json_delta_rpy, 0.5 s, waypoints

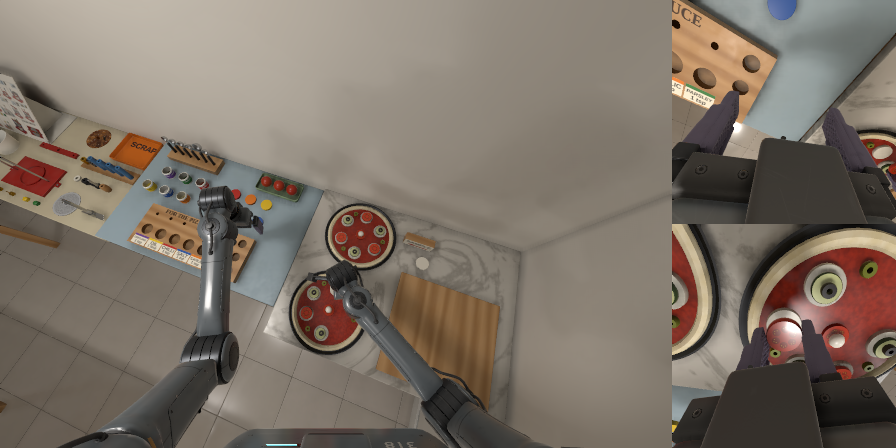R 334 -16 911, 0 -1 -100, -100 -6 0, 38. L 510 303 1007, 0 0 -100, 0 -100 0, 94. Base. Head 0 68. Camera 217 0 1783, 37 0 -93, 0 -100 0

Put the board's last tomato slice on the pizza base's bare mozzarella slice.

{"right": {"position": {"x": 0.0, "y": 13.8, "z": -20.3}, "rotation": {"roll": 0.3, "pitch": -0.1, "yaw": 0.0}}, "left": {"position": {"x": -0.1, "y": -0.2, "z": -0.1}, "rotation": {"roll": -0.1, "pitch": 0.0, "yaw": 0.0}}}
